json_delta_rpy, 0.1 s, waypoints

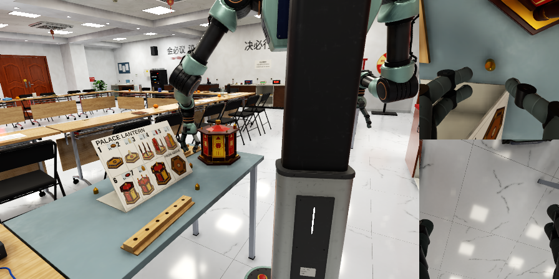R 453 -319 969, 0 0 -100, 0 100 0, 126, tips 0 -75 146, 12 74 147, -12 74 147. L 344 508 854, -1 0 -100, -35 -94 0, 37, tips 0 27 145, 12 -27 147, -12 -27 147. Base. Camera -810 184 1249, 94 18 -28, 17 -98 -3

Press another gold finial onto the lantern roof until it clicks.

{"right": {"position": {"x": 0.5, "y": -1.0, "z": -0.1}, "index": {"index_x": 0.0, "index_y": -0.1, "index_z": 0.0}, "middle": {"middle_x": 0.0, "middle_y": -0.1, "middle_z": 0.0}}, "left": {"position": {"x": -7.9, "y": -2.1, "z": -40.8}, "rotation": {"roll": 1.0, "pitch": -0.9, "yaw": 5.4}, "thumb": {"thumb_x": 0.0, "thumb_y": 0.2, "thumb_z": -0.4}, "index": {"index_x": 0.0, "index_y": 0.0, "index_z": 0.1}, "middle": {"middle_x": 0.0, "middle_y": 0.1, "middle_z": 0.1}}, "base": {"forward": -0.1, "left": -0.1, "turn_left": 0.0}}
